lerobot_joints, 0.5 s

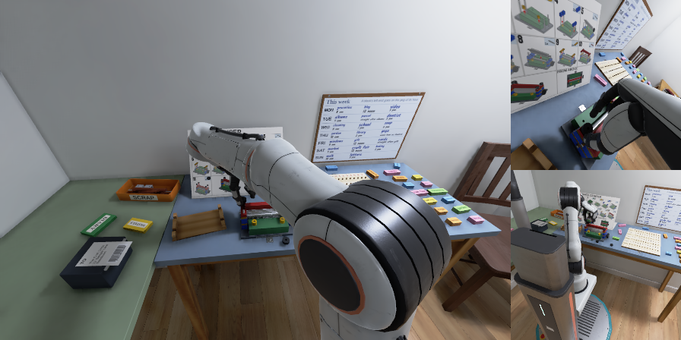R joints -27 7 96 -66 97 70, 569 114 110, -1 1 -100, 43 -90 -1, 20, tips 21 33 178, 30 91 178, 8 58 91, -14 54 84, -29 54 77. Torso joints 290. Base. Camera 28 147 577, 84 -9 -54, -11 -99 0
{"j1.pos": -27.0, "j2.pos": 6.7, "j3.pos": 96.2, "j4.pos": -66.0, "j5.pos": 96.6, "j6.pos": 69.5, "grip.pos": 15, "thumb_x.pos": 20.5, "thumb_y.pos": 32.8, "thumb_z.pos": 178.0, "index_x.pos": 29.7, "index_y.pos": 91.1, "index_z.pos": 177.9, "middle_x.pos": 8.0, "middle_y.pos": 57.5, "middle_z.pos": 90.8, "ring_x.pos": -13.7, "ring_y.pos": 53.6, "ring_z.pos": 84.0, "little_x.pos": -29.2, "little_y.pos": 53.7, "little_z.pos": 76.8, "t1.pos": 290.0, "forward.pos": 0.0, "left.pos": 0.0, "turn_left.pos": 0.0}

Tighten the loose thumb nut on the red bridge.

{"j1.pos": -30.1, "j2.pos": 3.5, "j3.pos": 100.1, "j4.pos": -67.0, "j5.pos": 98.5, "j6.pos": 71.8, "grip.pos": 7, "thumb_x.pos": 30.0, "thumb_y.pos": 42.4, "thumb_z.pos": 176.3, "index_x.pos": 29.1, "index_y.pos": 91.2, "index_z.pos": 177.8, "middle_x.pos": 8.0, "middle_y.pos": 58.0, "middle_z.pos": 90.4, "ring_x.pos": -14.1, "ring_y.pos": 53.4, "ring_z.pos": 83.2, "little_x.pos": -27.6, "little_y.pos": 54.2, "little_z.pos": 76.7, "t1.pos": 290.0, "forward.pos": 0.4, "left.pos": 0.1, "turn_left.pos": -0.1}
